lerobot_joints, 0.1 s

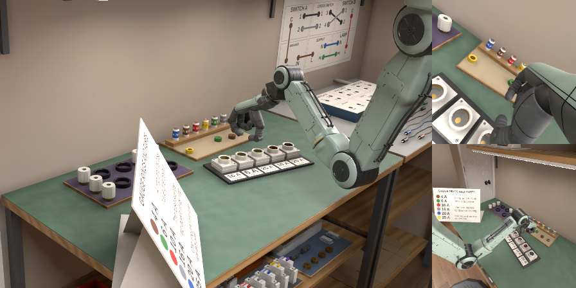R joints 26 13 112 7 -88 -10, 588 -202 69, -1 0 -100, 97 -24 -1, 20, tips 22 30 129, 23 84 130, 8 53 89, -13 48 80. Torso joints 664. Base. Camera -130 1282 723, 45 -81 -38, -86 -51 8
{"j1.pos": 26.3, "j2.pos": 12.6, "j3.pos": 111.5, "j4.pos": 7.1, "j5.pos": -88.1, "j6.pos": -10.2, "grip.pos": 17, "thumb_x.pos": 22.4, "thumb_y.pos": 29.5, "thumb_z.pos": 129.0, "index_x.pos": 22.5, "index_y.pos": 83.9, "index_z.pos": 130.5, "middle_x.pos": 8.2, "middle_y.pos": 52.8, "middle_z.pos": 89.2, "ring_x.pos": -13.3, "ring_y.pos": 48.4, "ring_z.pos": 79.6, "t1.pos": 664.1, "forward.pos": 0.0, "left.pos": 0.0, "turn_left.pos": 0.0}

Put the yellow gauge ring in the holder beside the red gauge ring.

{"j1.pos": 21.9, "j2.pos": 16.7, "j3.pos": 105.6, "j4.pos": 7.5, "j5.pos": -86.0, "j6.pos": -10.9, "grip.pos": 17, "thumb_x.pos": 22.4, "thumb_y.pos": 29.5, "thumb_z.pos": 129.0, "index_x.pos": 22.5, "index_y.pos": 84.0, "index_z.pos": 130.7, "middle_x.pos": 8.2, "middle_y.pos": 52.4, "middle_z.pos": 89.0, "ring_x.pos": -13.3, "ring_y.pos": 48.5, "ring_z.pos": 79.5, "t1.pos": 664.1, "forward.pos": 0.0, "left.pos": 0.0, "turn_left.pos": 0.0}
